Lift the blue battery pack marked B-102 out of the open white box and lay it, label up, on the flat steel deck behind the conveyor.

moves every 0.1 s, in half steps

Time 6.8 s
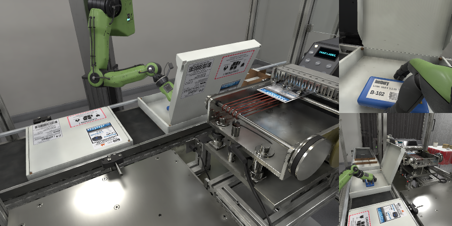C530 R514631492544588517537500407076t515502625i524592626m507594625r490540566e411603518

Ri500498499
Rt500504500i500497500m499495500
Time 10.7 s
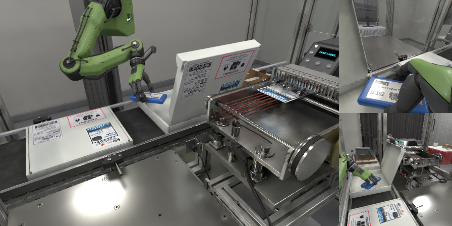C530 R474605468541588477459495409065t515506625i523585625m506587625r490543556e395579488

R450500443487534501500
R460492433486534502500
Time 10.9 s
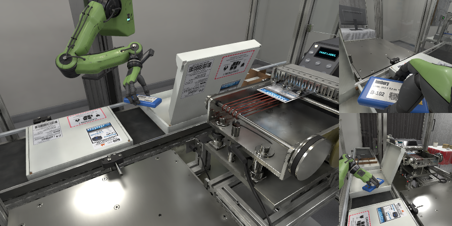C530 R469606462537587467448490415065t515506625i523585625m506587625r490543556e393574485

R470486424483532502500
R485474416482530501500
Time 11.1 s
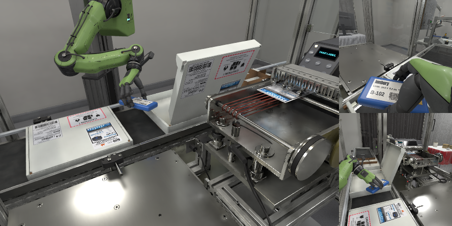C530 R466604453532585458438485423065t515506625i523585625m506587625r490543556e394571482

R496462411480528499500
R506450410483524499500
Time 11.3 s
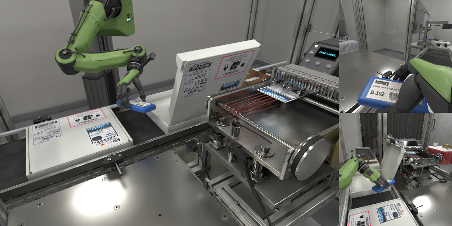C530 R466600442528582449431480430065t515506625i523585625m506587625r490543556e397569480

R515444413487522498500
R519436417490518498500
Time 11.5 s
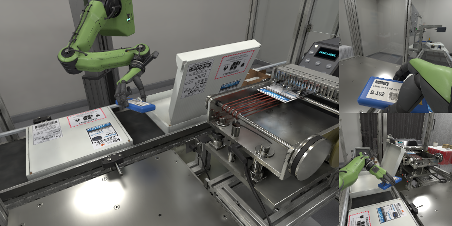C530 R468594433524579444425478437065t515506625i523585625m506587625r490543556e401567477

R520432421493516498500t502538493m500482497r500501500
R520428424497516497500
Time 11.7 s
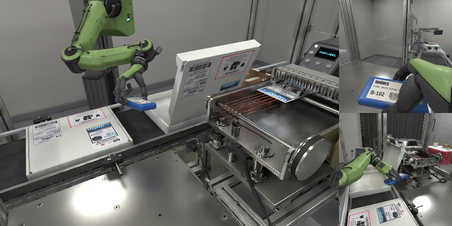C530 R470587424521578441422478442065t514506625i523585625m506587625r490543556e406566475

R520424424499514496500
R518424426503510494500
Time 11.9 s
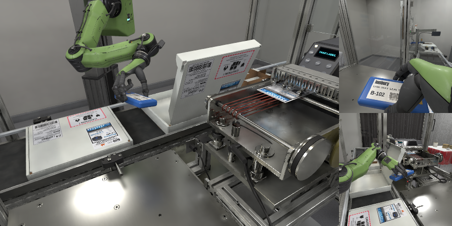C530 R472579415519578441418479446065t514506625i523585625m506587625r490544556e412564473

R517422424509508495500
R516426420514504495500
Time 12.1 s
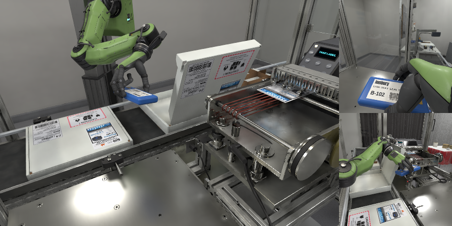C530 R474571407519581444416483448065t514506625i523585625m506587625r490544556e418561472

R517432416519500494500
R519448412521492494500
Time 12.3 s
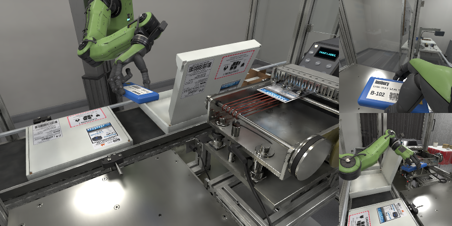C530 R475565398521584451416490446065t514506625i523585625m506587625r490544556e426558470

R522468412521482494500
R524492415519474494500
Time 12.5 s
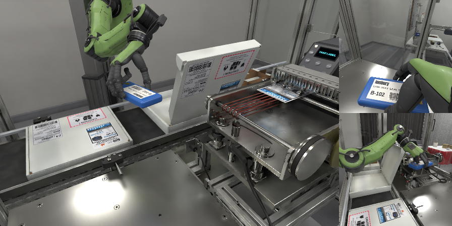C530 R478563388526588460420497440065t514506625i523585625m506587625r490544556e433553469

R526512419514470495500
R528530427507466496500
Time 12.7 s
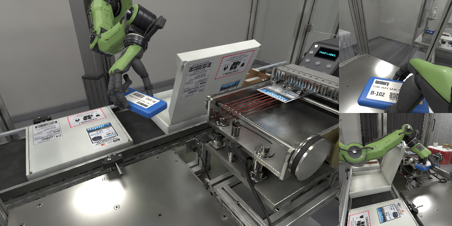C530 R480566380532589468427502432065t514506625i523585625m506587625r490544556e439549469

R529540435500464497500
R529542449497466497500
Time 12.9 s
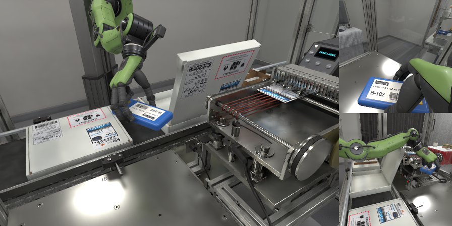C530 R483571373536589473436503423065t514506625i523585625m506587625r490544556e443545469

R525540463494470497500
R521532475493476498500
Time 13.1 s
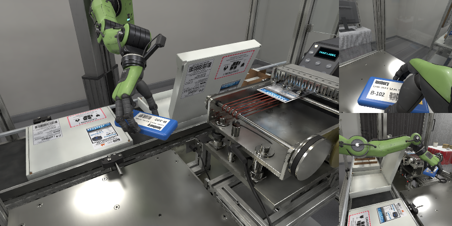C530 R486576370539589476444502417065t514506625i523585625m506587625r490544556e446541469

R516522488493482498500t504538493m500481497
R512510495494490500500e507496502
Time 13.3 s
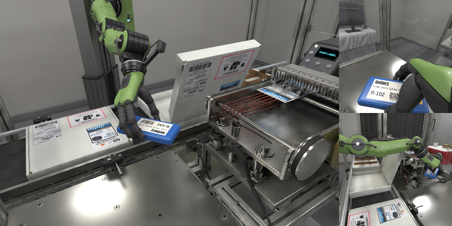C530 R487579369541588477449501414065t514506625i523585625m506587625r490544556e448540469

hold
hold
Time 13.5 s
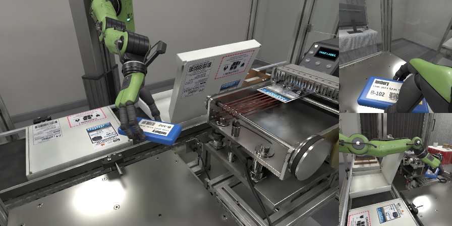C530 R487578368541588476449500414065t514506625i523585625m507587625r490544556e448539469

hold
hold
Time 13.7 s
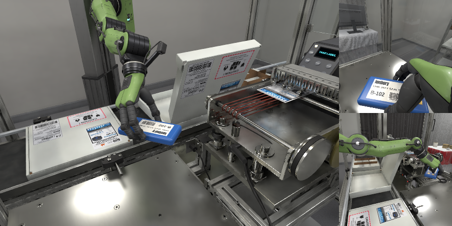C530 R488578369541588476449500414065t514506625i523585625m507587625r490544556e448540469

hold
R499494501
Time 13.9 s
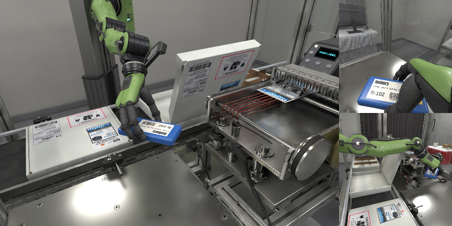C530 R488579368541588476449500414065t514506625i523585625m507587625r490544556e448540469

hold
Rt505538493
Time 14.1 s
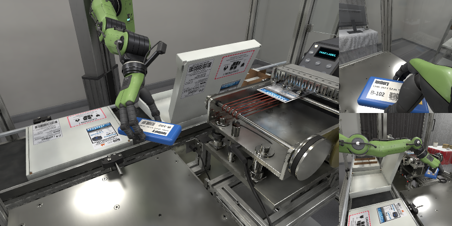C530 R487578368541588476449500414065t514506625i523585625m507587625r490544556e448540469

hold
hold
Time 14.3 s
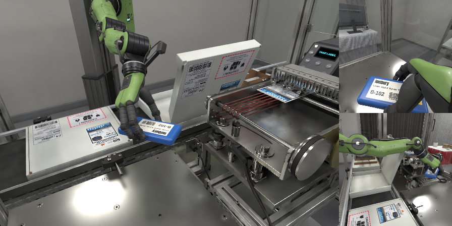C530 R487578368541588476449500414065t515506625i523585625m506587625r490544556e448540469

R499498501
R499504501e500506500
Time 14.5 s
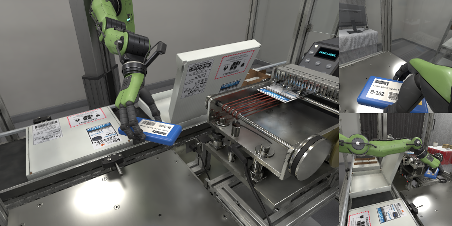C530 R487579368541588476449500414065t516506625i523585625m506587625r490544556e448540469

R500514503e500518500
R500526503e500530500
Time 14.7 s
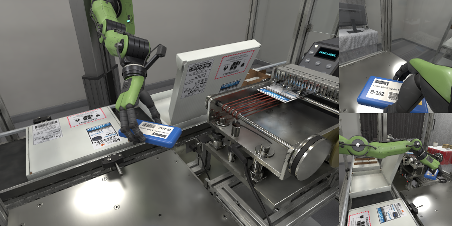C530 R487581368541588476449500414065t516506625i523585625m506587625r490544556e448541469

R500536503e500536500
R499546501e501538501
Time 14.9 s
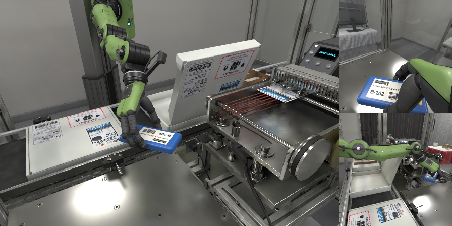C530 R487586368541588476449500414065t516506625i523585625m506587625r490544556e448545469

R499542501e500538500
R500536503e500538500
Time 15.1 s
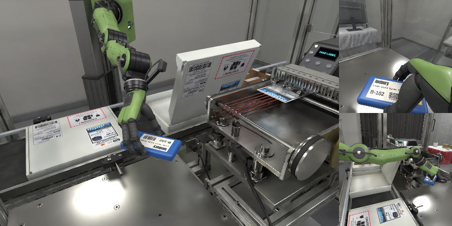C530 R487591368541588476449500414065t516506625i523585625m506587625r490544556e448549469

R500528503e500536500
R500528503e500536500
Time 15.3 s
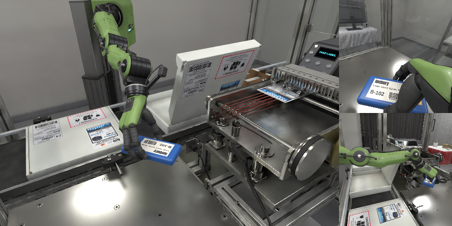C530 R487595369541588476449500414065t516506625i523585625m506587625r490544556e448553469

R499532501e500536500
R499534501t502538493e500536500
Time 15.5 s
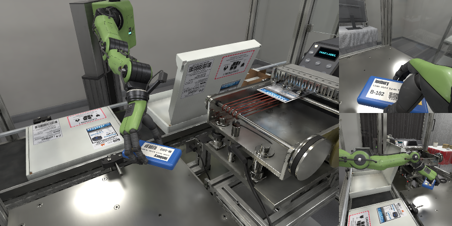C530 R487599368541588476449500414065t516506625i523585625m506587625r490544556e448557469

R499534501e500536500
R500532503e500536500
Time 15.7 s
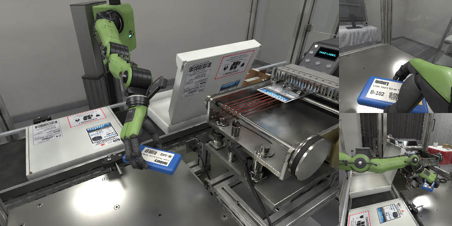C530 R487603368541588476449500414065t515506625i523585625m506587625r490544556e448561469

R500528503e500534500
R500530503e500534500
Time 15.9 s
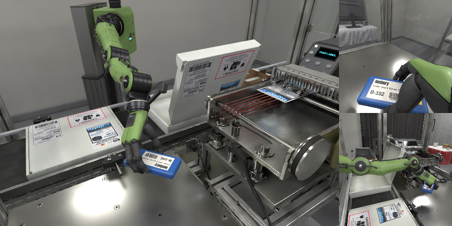C530 R487606368541588476449500414065t515506625i523585625m506587625r490544556e448565469

R499528501e500534500
R499532501e500536500
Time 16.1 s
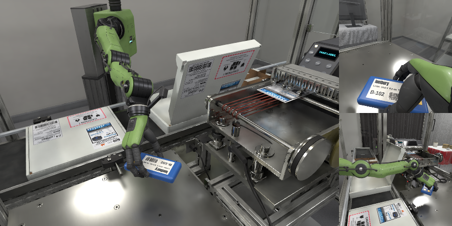C530 R487610368541588476449500414065t515506625i523585625m506587625r490544556e448569469

R499532501e500536500
R500532503e500536500
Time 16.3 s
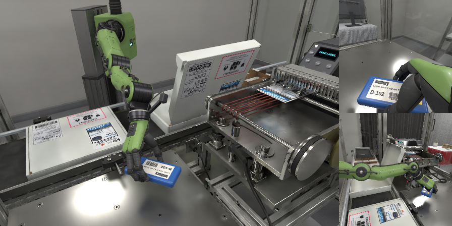C530 R487614368541588476449500414065t515506625i523585625m506587625r490544556e448573469

R500530503e500536500
R500532503e500536500
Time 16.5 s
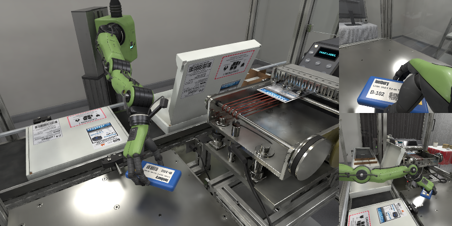C530 R487618369541588476449500414065t515506625i523585625m506587625r490544556e448577469

R499532501e500536500
R499534501e500536500
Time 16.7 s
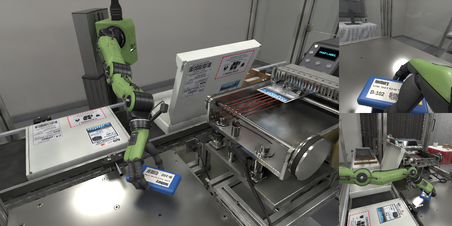C530 R487622368541588476449500414065t515506625i523585625m506587625r490544556e448581469

R499532501e500536500
R500532503e500536500
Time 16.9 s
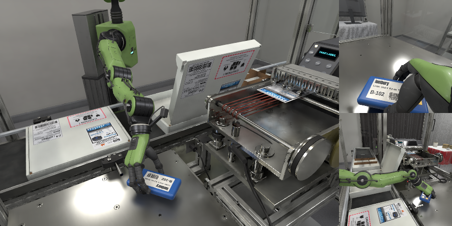C530 R487626368541588476449500414065t515506625i523585625m506587625r490544556e448585469

R500530503e500534500
R500526503e500534500
